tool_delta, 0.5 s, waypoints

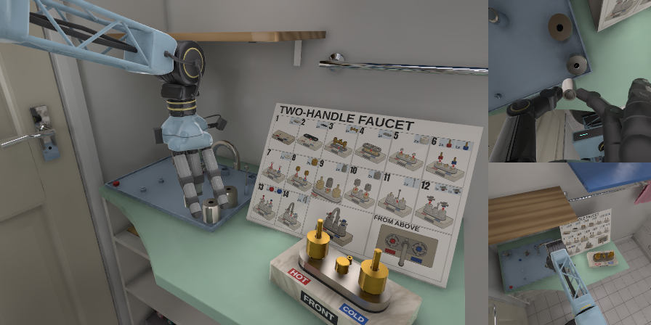R -130 330 613, 0 100 0, 51 0 -86, 21, tips 0 -24 176, 30 115 166, 0 21 178, -30 115 165. Camera 1250, 0 40 92, 100 1 0

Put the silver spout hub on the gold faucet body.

R513595465499499457485t500511496i500497502m500483494r500496503
